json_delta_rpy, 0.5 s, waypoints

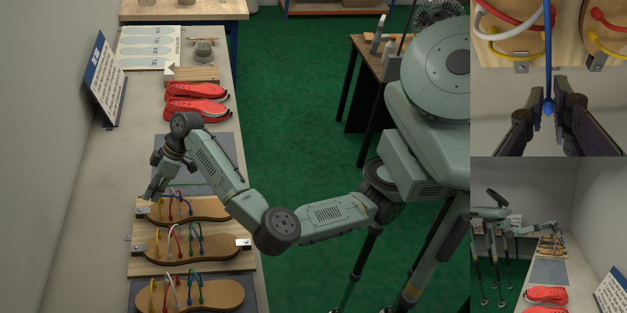R 866 -98 142, 46 15 -88, -8 99 13, 11. Base. Camera 736 752 1027, -9 -74 -66, -99 10 3

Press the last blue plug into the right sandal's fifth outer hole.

{"arm": {"position": {"x": -8.0, "y": -10.0, "z": 11.1}, "rotation": {"roll": 5.4, "pitch": -0.1, "yaw": -11.9}, "grip": 0.00}, "base": {"forward": 0.0, "left": -0.1, "turn_left": 0.0}}
